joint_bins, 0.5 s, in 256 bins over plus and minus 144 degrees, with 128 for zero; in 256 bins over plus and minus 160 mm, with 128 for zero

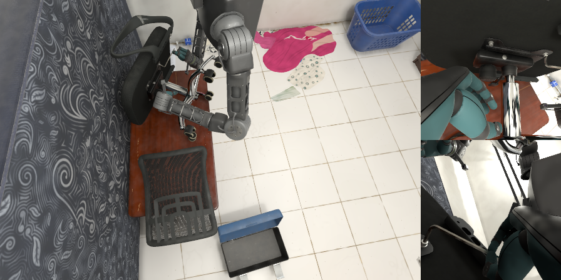R joints -17 18 -50 65 -161 -115 92, 220 -153 726, 76 -37 54, -20 66 73, 0, tips 18 38 106, 19 51 109, 7 45 63, -10 43 56. L joints 2 41 -35 115 64 -73 33, 288 93 697, -69 -38 -62, -73 42 55, 22, tips 15 -29 124, 21 -66 126, 4 -66 125, -12 -66 122. Torso joints 274. Base. Camera 322 795 1839, -12 -32 -94, -95 32 1

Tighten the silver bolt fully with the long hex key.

126 133 125 137 130 137 120 0 128 128 128 128 128 128 128 128 128 128 128 128 128 128 128 128 128 128 128 59 128 128 128 128 128 128 128 128 128 128 128 128 128 128 128 128
